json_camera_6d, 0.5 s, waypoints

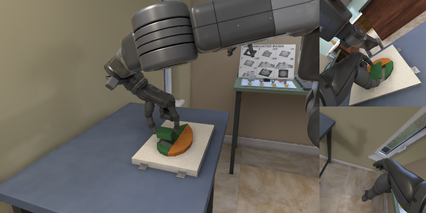R 403 -260 1108, 3 94 33, -76 -19 62, 96, tips 15 -12 123, 21 106 124, 4 106 125, -13 107 122, -28 104 102. L 16 66 648, 19 94 29, -94 9 32, 30, tips 15 -15 124, 15 -76 125, 6 -44 63, -10 -42 56, -22 -41 51. Camera 1201, -3 -94 -33
{"right": {"position": [0.403, -0.260, 1.108], "rotation": [-0.648, 0.270, -0.712, -0.761, -0.193, 0.620], "gripper": 0.096, "thumb": [0.015, -0.012, 0.123], "index": [0.021, 0.106, 0.124], "middle": [0.004, 0.106, 0.125], "ring": [-0.013, 0.107, 0.122], "little": [-0.028, 0.104, 0.102]}, "left": {"position": [0.016, 0.066, 0.648], "rotation": [-0.276, 0.328, -0.903, -0.943, 0.089, 0.320], "gripper": 0.030, "thumb": [0.015, -0.015, 0.124], "index": [0.015, -0.076, 0.125], "middle": [0.006, -0.044, 0.063], "ring": [-0.010, -0.042, 0.056], "little": [-0.022, -0.041, 0.051]}}

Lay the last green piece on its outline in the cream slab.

{"right": {"position": [0.403, -0.260, 1.108], "rotation": [-0.648, 0.270, -0.712, -0.761, -0.193, 0.619], "gripper": 0.096, "thumb": [0.015, -0.012, 0.123], "index": [0.021, 0.106, 0.124], "middle": [0.004, 0.106, 0.125], "ring": [-0.013, 0.107, 0.122], "little": [-0.028, 0.104, 0.102]}, "left": {"position": [0.016, 0.071, 0.646], "rotation": [-0.321, 0.322, -0.891, -0.929, 0.077, 0.362], "gripper": 0.015, "thumb": [0.014, -0.026, 0.123], "index": [0.016, -0.067, 0.124], "middle": [0.006, -0.045, 0.063], "ring": [-0.011, -0.043, 0.056], "little": [-0.022, -0.042, 0.051]}}
